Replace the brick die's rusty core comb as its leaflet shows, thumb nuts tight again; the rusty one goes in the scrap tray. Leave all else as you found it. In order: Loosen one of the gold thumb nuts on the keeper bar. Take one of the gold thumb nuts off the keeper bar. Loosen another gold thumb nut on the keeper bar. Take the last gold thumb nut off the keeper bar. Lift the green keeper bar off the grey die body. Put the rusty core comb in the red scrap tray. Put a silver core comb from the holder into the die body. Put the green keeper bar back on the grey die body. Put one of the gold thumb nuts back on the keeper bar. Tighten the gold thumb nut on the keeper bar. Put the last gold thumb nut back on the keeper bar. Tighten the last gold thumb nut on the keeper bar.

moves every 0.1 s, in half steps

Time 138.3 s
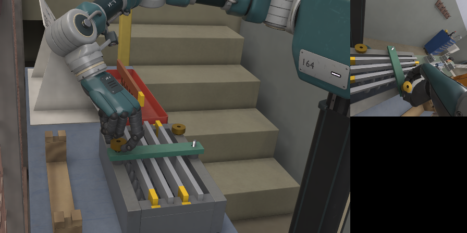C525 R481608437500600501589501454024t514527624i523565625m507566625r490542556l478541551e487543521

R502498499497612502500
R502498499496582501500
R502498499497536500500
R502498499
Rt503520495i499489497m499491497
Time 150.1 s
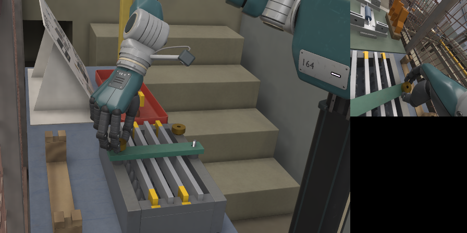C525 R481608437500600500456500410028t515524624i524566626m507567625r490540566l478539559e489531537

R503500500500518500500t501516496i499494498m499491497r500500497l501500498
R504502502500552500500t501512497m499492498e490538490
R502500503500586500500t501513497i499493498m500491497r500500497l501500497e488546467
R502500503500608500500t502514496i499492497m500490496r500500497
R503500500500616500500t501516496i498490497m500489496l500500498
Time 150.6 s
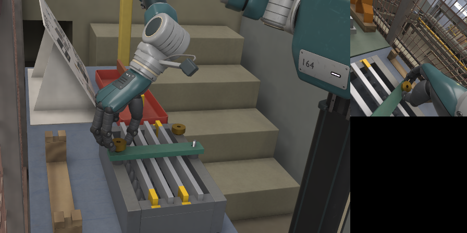C525 R481608437500600500421500439025t515527624i524566625m506566625r490540563l479539556e487537529

R504500499500620500500t501519495i498489497m500489496r500500497l500500498
R506498501502622499500r500500497l500500498e519492387
R506498501502622499500l500501498
R506500501502620499500r500501497l500501498e530496402
R506500501502620499500e538484406
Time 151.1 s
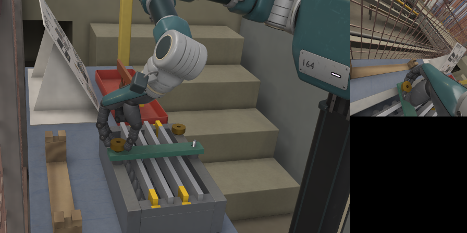C525 R481608437500600499416500554024t515527624i525565625m507566625r490540558l479540553e492536502

R504500499502620499500e536496417
R504500499500620500500t502519494m499489496r499501499l500501499
R504500499499620498500
R504500499499620498500
R504500499499620498500r500501499l500501499
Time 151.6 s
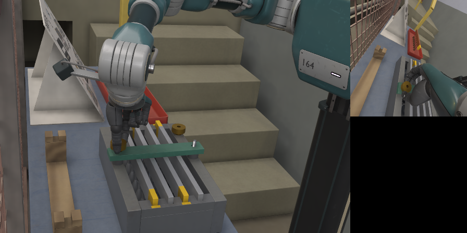C525 R481608437499600500512500599024t515527624i525565625m506565625r490542557l478541552e497541488

R503500500499620498500
R503500500499620498500
R503500500500620500500e477516544
R501500502500620500500
R500500500500620500500
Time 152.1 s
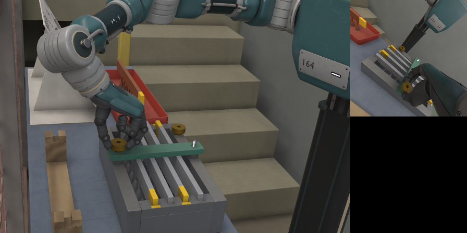C525 R481608437499600500590501543024t515526624i524565625m506565625r490542556l478542551e492547497

R500500500499620498500
R500498500497620500500e471486616
R500498500498620501500
R500500500498618501500
R501500502498614501500
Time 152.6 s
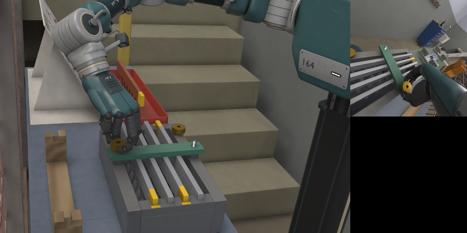C525 R481609437500600501572501430024t515527624i525565625m506565625r490542556l478542551e486543526

R503498500498586501500
R503498500497542502500
hold
hold
hold
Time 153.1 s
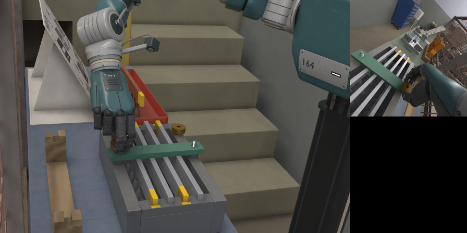C525 R481609437500600500539500408024t514527624i524565625m506565625r490542556l478542551e487538535

R503498500500498500500t501510498i499495499m500494498
R503500500500496500500t499500500i500499500m500499500
R503500500501490502500t500499500i500501500m500501500
R504500502501476502500t500499500i500502500m500502500
R502500503501442502500t500498500i500502500m500502500
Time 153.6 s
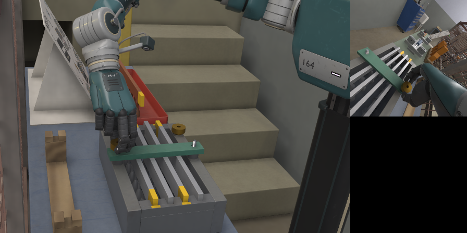C525 R481608437499600500552500415028t515525624i525568626m506568626r490542556l478542551e487539533

R502500503501406502500t500497500i500502500m500502500
R502500503502386499500t500496500i499505499m500504499r500500503l501498502
R504500502502380499500t500498500m500504499r500499504l500499502
R503500500501380502500i499503500m501503499r500498507l500499504
R503498500501380502500m501501500l500499503
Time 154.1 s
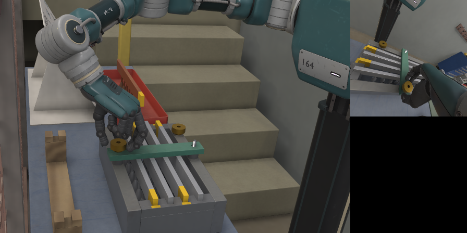C525 R481609438500600499600500492037t514521624i524573625m506573625r490541560l478541553e488548509

R503498500501380502500r500500504l501497504e539498387
R503500498502380503500m500499500r500500502l501498503
R502498496502378503500r500500502l501499504
R503498498502378503500r500500502
R502498499501380504500r500500502
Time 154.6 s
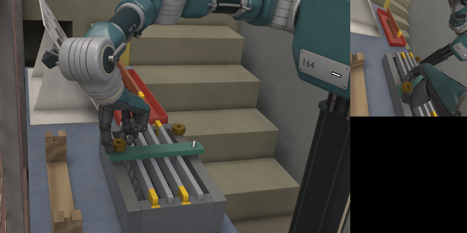C525 R481609437501600499541500591036t514521624i524573626m506573625r490541565l479539559e497545488

R500498497501380504500
R502496496501380504500
R503498498501380502500e496452525
R503498498501380502500
R503498498501380502500
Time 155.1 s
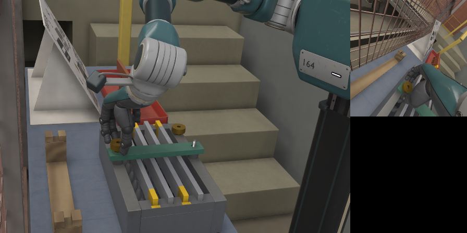C525 R481608436500600500436500577036t514521624i524573626m506573625r490541566l479539559e496534493

R506496498501380502500
R507498500501380502500
R507498500498382501500
R506500501500382500500
R504500502500380500500e484496603
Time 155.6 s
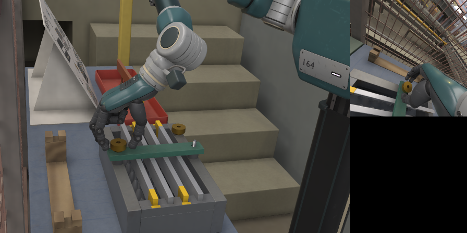C525 R482609436500600501403500476036t514521624i524573626m506573625r490541566l479539559e491528515

R503500500500382500500
R503498500498396501500
R501498502497412500500e499504563
R498498501499422498500e503492542
R497496500497452500500
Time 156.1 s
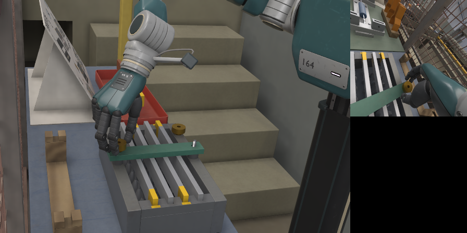C525 R482609437499600501455500411036t514521624i524573626m506573625r490541566l479539559e490527534

R497498500497482500500
hold
hold
R503498500500502500500
hold
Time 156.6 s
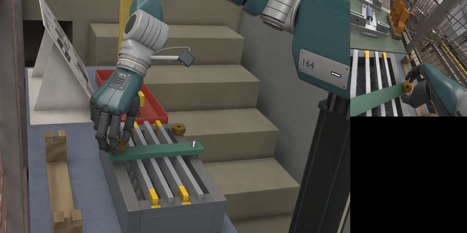C525 R481609437500600500458500409036t514521624i524573626m506573625r490541566l479539559e490527536

Rt501504500i500494500m500495500
hold
R502500499500502500500t500504500i500494500m500495500e497512502
Rt500504500i500494500m500495500e495518504
Rt500499500i500494500m500495500
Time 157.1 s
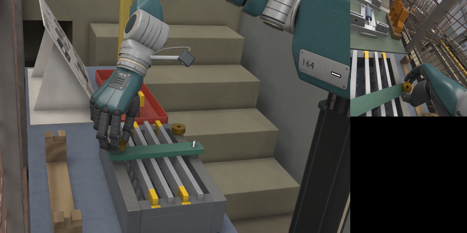C525 R481608437500600500457500410027t515524624i524566626m506567626r490541566l479539559e489529536

Rt500502499i500498499m500499499
R503500500500504500500t501511498i499495498m500496498r500500498l500501499
R502500503500510500500t502520495i498492497m499493497r500500497l501500497
R502500503500530500500t502522494i498490497m499491497e495522496
R501500502502566499500t502521494i498488497m499490497r500500497l501500497e488544484
